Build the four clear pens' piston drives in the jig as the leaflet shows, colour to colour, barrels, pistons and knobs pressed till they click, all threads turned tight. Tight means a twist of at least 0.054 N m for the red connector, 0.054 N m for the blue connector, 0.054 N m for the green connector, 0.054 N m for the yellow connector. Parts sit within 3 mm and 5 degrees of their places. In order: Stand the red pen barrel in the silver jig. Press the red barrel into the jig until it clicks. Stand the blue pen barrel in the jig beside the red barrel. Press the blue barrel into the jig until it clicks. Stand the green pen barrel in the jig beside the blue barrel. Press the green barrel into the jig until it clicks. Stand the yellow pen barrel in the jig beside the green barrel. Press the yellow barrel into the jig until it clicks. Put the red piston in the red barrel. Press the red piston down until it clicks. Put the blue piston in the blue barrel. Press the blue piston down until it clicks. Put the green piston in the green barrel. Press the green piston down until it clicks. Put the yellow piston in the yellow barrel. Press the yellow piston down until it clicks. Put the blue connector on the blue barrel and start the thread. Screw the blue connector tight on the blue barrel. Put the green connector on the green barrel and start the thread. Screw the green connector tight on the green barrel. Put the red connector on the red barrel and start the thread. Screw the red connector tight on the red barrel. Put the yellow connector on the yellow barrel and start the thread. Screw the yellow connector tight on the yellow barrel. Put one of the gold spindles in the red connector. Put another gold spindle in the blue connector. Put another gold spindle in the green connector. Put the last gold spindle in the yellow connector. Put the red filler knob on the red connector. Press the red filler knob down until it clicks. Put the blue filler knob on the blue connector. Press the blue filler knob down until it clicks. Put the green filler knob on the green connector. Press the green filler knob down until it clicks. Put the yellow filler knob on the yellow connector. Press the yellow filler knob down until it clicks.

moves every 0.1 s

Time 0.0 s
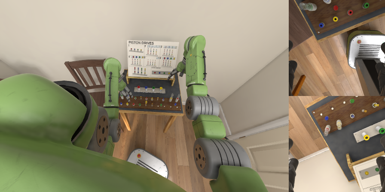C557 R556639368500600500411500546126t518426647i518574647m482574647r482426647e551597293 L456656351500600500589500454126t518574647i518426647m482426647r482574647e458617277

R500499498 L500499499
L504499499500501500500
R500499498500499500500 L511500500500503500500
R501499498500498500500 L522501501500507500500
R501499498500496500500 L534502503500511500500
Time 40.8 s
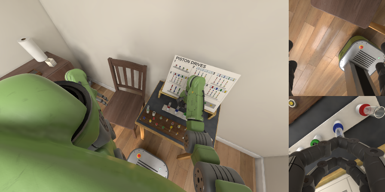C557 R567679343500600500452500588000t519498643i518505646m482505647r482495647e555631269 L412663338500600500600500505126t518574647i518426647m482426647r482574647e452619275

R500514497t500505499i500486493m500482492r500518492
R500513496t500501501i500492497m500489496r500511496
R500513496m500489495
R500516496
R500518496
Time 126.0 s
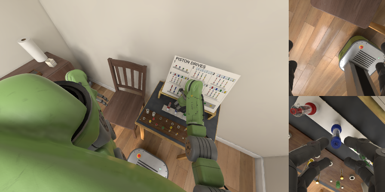C557 R564680337500600500597500525021t518481647i518519647m482519647r482481647e553623260 L411664338500600500600500505126t518574647i518426647m482426647r482574647e451620274

hold
hold
hold
R500499498
R500498498t500503500i500497500m500497500r500503500
Rt500505500i500495500m500495500r500506500
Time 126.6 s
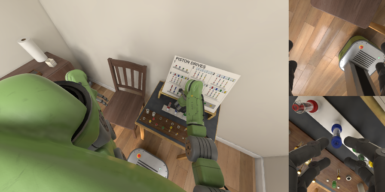C557 R564680337500600500596500529020t518482647i518518647m482519647r482481647e553623260 L411664338500600500600500505126t518574647i518426647m482426647r482574647e451620274

Rt500505500m500495500
Rt500505500i500495500m500495500r500506500
Rt500503500i500495500m500495500r500506500
Rt500500499i500500499m500495500r500506500
Rm500495500r500506500
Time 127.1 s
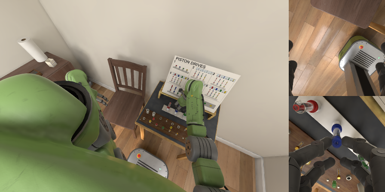C557 R564680337500600500596500529012t518486647i518514647m482511647r482490647e553623260 L411664338500600500600500505126t518574647i518426647m482426647r482574647e451620274

R500500498500499500500m500495500r500506500
Rm500495500
Rt500502500i500496499m500496498r500505498
R501499499t500509497i500486495m500486493r500514492
Rt500516493i500477489m500478487r500523486
R500499499501501500500t500517492i500475488m500476486r500524485
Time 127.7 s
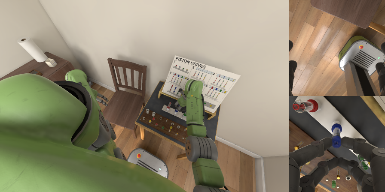C557 R564680336500600500595500530009t518487646i518513645m482507646r482496646e553623260 L411664338500600500600500505126t518574647i518426647m482426647r482574647e451620274

R500499499501504500500t500517492m500475486r500524485
R499499499500509500500m500476486
R497499499500521500500
R495499499500534500500
R493499499500546500500
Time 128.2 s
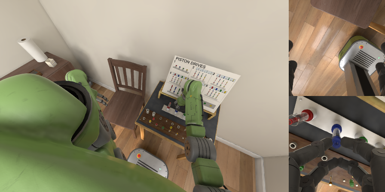C557 R562680337500600500600500491009t518487646i518513645m482506646r482496646e552624260 L411664338500600500600500505126t518574647i518426647m482426647r482574647e451620274

R492499501500555500500
R493499503500559500500
R494499504500560500500
R495500505500560500500
R496500507500560500500
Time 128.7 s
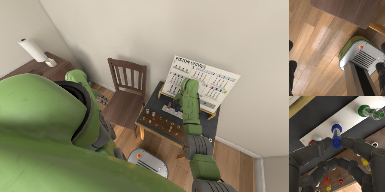C557 R558681339500600500539500408009t518487646i518513645m482506646r482496646e551627262 L411664338500600500600500505126t518574647i518426647m482426647r482574647e451620274

R498499507500560500500
R500499507500561500500
R503500507500561500500
R505500507500560500500
R506499506500560500500
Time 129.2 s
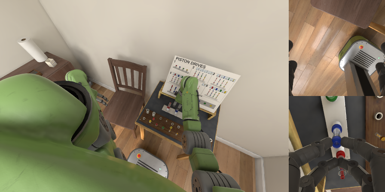C557 R559681344500600500435500424009t518487646i518513645m482506646r482496646e551627267 L411664338500600500600500505126t518574647i518426647m482426647r482574647e451620274

R507499504500560500500
R508500503500560500500
R509499501500560500500
R509499499500560500500
R509500497500560500500
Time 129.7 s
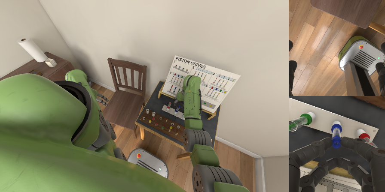C557 R563681345499600500403500524009t518487646i518513645m482506646r482496646e553628269 L411664338500600500600500505126t518574647i518426647m482426647r482574647e451620274

R509500495500560500500
R508500493500560500500
R506500492500560500500
R505500491500560500500
R503500490500560500500
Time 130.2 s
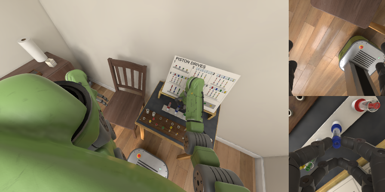C557 R567681342500600500479500598009t518487646i518513645m482506646r482496646e554631267 L411664338500600500600500505126t518574647i518426647m482426647r482574647e451620274

R501500490500560500500
R499500490500560500500
R497500491500558500500
R496500493500548500500
R497500494500535500500t500513494i500482492m500481490r500519490
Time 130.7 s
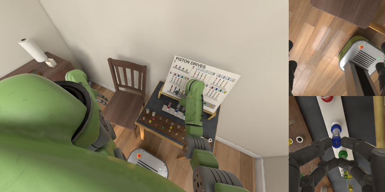C557 R566681338500600501570499572009t518487646i518513645m482506646r482496646e554635263 L411664338500600500600500505126t518574647i518426647m482426647r482574647e451620274

R499498496500519500500t500505498i500494498m500493497r500507497
R500497498t500499500i500501500m500501500r500499500
Rt500499500i500501500m500501500r500499500
Rt500498500i500501500m500502500r500498500
Rt500498500i500502500m500502500
Rt500495500i500505500m500507500r500494500
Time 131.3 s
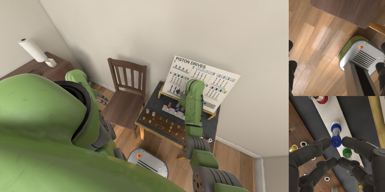C557 R565680337500600500577500564014t518484646i518515646m482509646r482493646e553635263 L411664338500600500600500505126t518574647i518426647m482426647r482574647e451620274

Rt500495500i500506500m500509500r500488500
Rt500497500i500504500m500508500
R501500499500497501500t501500500i500501500
R502500501500483500500t500501500m500503500
R504499503500466500500
